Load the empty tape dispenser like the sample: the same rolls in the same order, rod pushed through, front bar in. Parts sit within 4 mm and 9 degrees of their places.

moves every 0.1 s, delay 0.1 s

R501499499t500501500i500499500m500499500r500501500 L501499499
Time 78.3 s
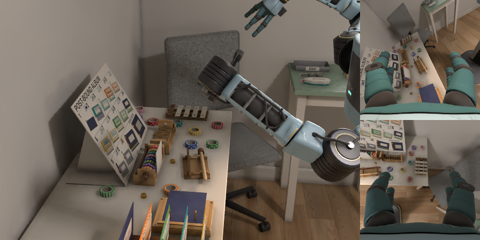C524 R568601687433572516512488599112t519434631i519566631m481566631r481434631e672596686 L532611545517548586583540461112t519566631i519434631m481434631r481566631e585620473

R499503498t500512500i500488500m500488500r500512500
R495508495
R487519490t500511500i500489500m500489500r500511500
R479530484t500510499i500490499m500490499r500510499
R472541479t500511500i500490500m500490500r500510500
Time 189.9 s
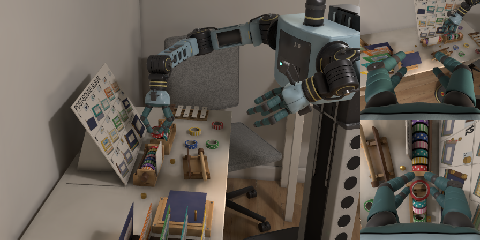C524 R482674622495592462401500514009t519486628i519511628m481527631r481472631e524623709 L553622535422553532538500593056t519536631i519464631m481464631r481536631e671588535

R506488569494500500500t500505498i500492496m500468487r500532487
R507496574493500500500t500498501i500502501m500478493r500523493
R507503575493499500500t500496502i500504502m500479494r500521494
R507510574494499500500t500491503i500511504m500487497r500514497
R506516567495499500500t500485504i500519506m500496499r500505499
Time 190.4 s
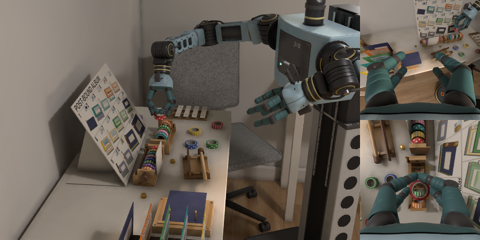C524 R484669647493589454401500514000t519490627i519505625m481527631r481472631e534621733 L553621535422553532538500593056t519536631i519464631m481464631r481536631e671588535

R505521557495500500500t500485503i500520505m500499500r500502500
R504521541t500490502
R503519526t500496501r500503500
R502513513m500496499r500504499
R501508505500500500500t500501500i500501500r500505499
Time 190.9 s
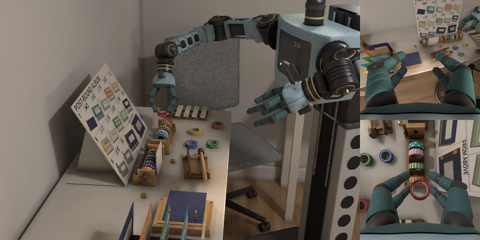C524 R486676667493586449401500513036t519473631i519525631m481529632r481471631e546620747 L553621535422553532538500593056t519536631i519464631m481464631r481536631e671588535

Rt500501500m500495499
Rm500495499r500506499
Rm500494499
hold
Rm500493499r500507499
R501499501
R501500501m500492499r500508499
R501503501
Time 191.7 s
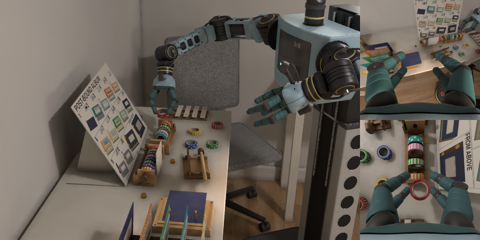C524 R486678669493586449401500513036t519474631i519526631m481528631r481472631e546620747 L553621535422553532538500593056t519536631i519464631m481464631r481536631e671588535

R501507501
R501511502m500491498r500509498
R501514503e499500499
R501516501r500510498
R500515498m500490498
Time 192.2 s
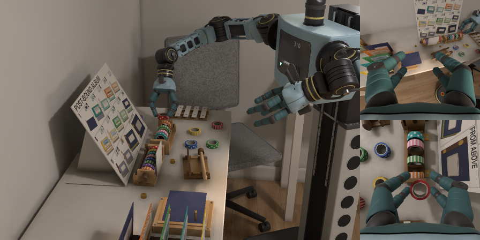C524 R486682669493586449401500513036t519474631i519526631m481528632r481472631e546620747 L553621535422553532538500593056t519536631i519464631m481464631r481536631e671588535

R500513494r500510498
R500510492
R500506494m500489498r500511498
R501501498m500489497
R501490502
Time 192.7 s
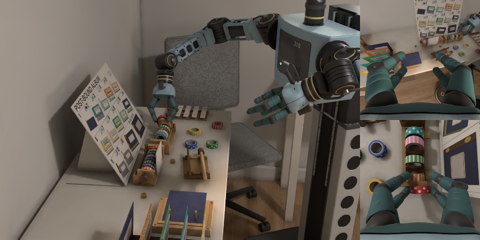C524 R486687667493586449401500513036t519474631i519526631m481528632r481472631e545622746 L553621535422553532538500593056t519536631i519464631m481464631r481536631e671588535

R501480503m500488497r500512498
R501471494498500500500m500488497r500512497
R500468481495500501500m500488497
R499475462491500501500r500513497
R497484446488500502500m500487497
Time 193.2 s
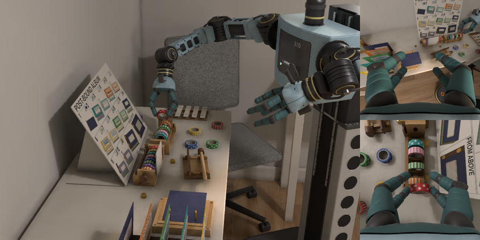C524 R486678665493584447401500514036t519474631i519526631m481528631r481472631e545620746 L553621535422553532538500593056t519536631i519464631m481464631r481536631e671588535

R497492435486500502500
R497496430485500502500r500514497
R498497430484500502500m500486496r500514496
R498498434485500502500e481517468
R499499448488500502500
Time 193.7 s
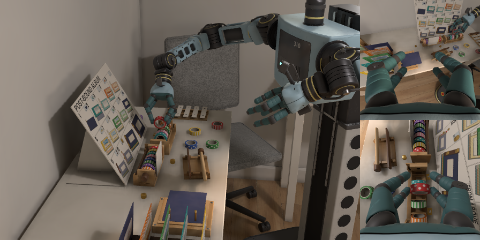C524 R484675639491573432401501513036t519474631i519526631m481528631r481472631e538626737 L553622535422553532538500593056t519536631i519464631m481464631r481536631e671588535

R499501464491500502500m500485496r500515496
R500502481
hold
R501500498
Rm500484496r500516496
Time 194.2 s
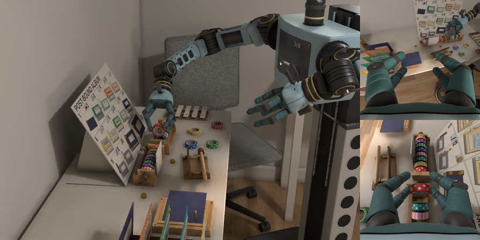C524 R484675627490566425401500513036t519474631i519526631m481528631r481472631e534630729 L553622535422553532538500593056t519536631i519464631m481464631r481536631e671588535

hold
Rr500516495
Rr500517495
Rm500483496
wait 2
Rm500482496
Rr500517495
Rm500481495r500518495
hold
R501499501499500500500
R501500501498500500500
